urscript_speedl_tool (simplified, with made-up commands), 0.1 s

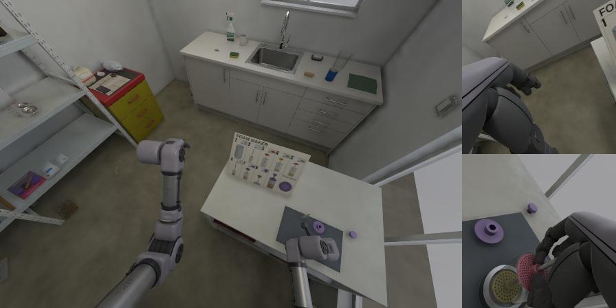R 408 833 20, 6 100 -6, 100 -5 7, 4, tips 15 31 108, 22 55 110, 5 45 62, -12 43 55, -28 40 51. L -218 599 362, 0 100 0, -11 0 -99, 96, tips 15 12 123, 26 -105 124, 5 -106 125, -16 -106 122, -40 -102 103. Base. Camera 942, 0 85 53, 100 0 0

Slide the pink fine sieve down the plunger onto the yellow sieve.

right: speedl(in_tool([0.000, -0.001, -0.008, 0.00, 0.00, 0.00]), a=5)
right: rq_move(255)
right: set_thumb([-0.004, -0.030, 0.020])
right: set_index([0.009, 0.016, 0.008])
right: set_middle([0.000, 0.000, 0.000])
right: set_ring([0.000, 0.000, 0.000])
right: set_little([0.000, 0.000, 0.000])
left: speedl(in_tool([0.000, 0.000, 0.000, 0.00, 0.00, 0.00]), a=5)
left: rq_move(0)
left: set_thumb([0.000, 0.000, 0.000])
left: set_index([0.000, 0.000, 0.000])
left: set_middle([0.000, 0.000, 0.000])
left: set_ring([0.000, 0.000, 0.000])
left: set_little([0.000, 0.000, 0.000])
set_base([0.000, 0.000, 0.00])
